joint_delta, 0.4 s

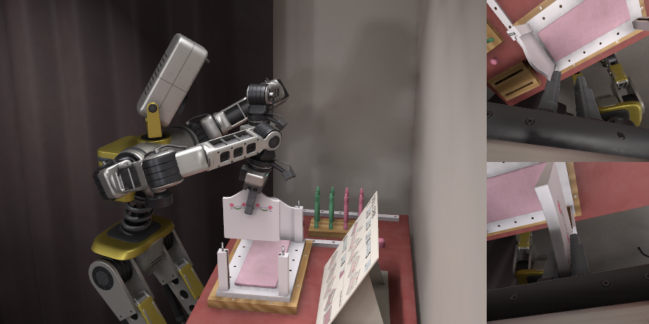R joints 113 27 -97 88 -59 104 -133, 412 -113 293, -24 -6 -97, 25 -97 0, 9. L joints 121 37 -87 111 121 -100 49, 341 110 342, 0 0 -100, -48 -88 0, 21. Torso joints 368. Base. Camera 1107 -1484 951, -43 84 -32, 89 45 -3

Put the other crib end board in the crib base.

R490503498509492490503491 B500500500
